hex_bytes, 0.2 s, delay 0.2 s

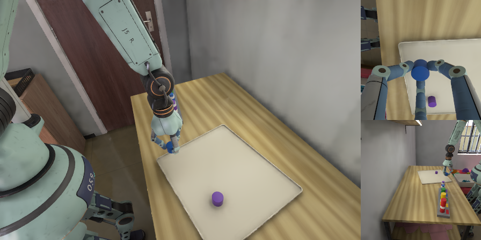R -82 463 400, 0 100 -1, 100 0 -4, 27, tips 0 -23 146, 19 10 146, -18 10 146. Base. Camera 551, -7 66 75, 99 11 0

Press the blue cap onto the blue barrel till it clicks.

A567D3753800800800E9D800800800800800800800800800800800800
